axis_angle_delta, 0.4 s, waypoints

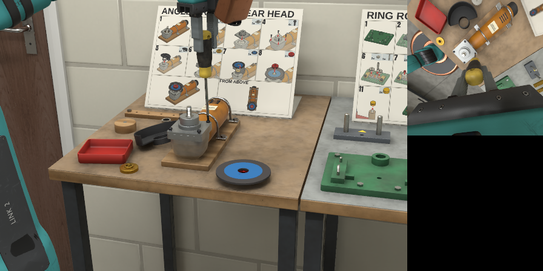R 394 -294 260, 0 0 -100, 75 -67 0, 31. Camera -780 -347 532, 92 5 -38, 4 -100 -3

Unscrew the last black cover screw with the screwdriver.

position: 0.0 -0.1 -0.2; rotation: 0.00 0.00 1.00 57.8; gripper: 2.2
